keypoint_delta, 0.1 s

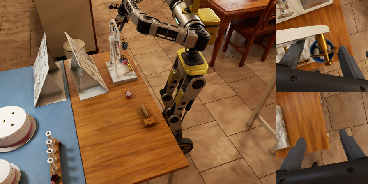R -139 871 1587, -42 90 -15, -32 1 95, 62. L -149 769 1394, -44 90 6, 15 0 99, 62. Base. Camera 1069, 1 70 71, 100 -1 0

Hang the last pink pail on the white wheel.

R500500500 L504494499 B500500500
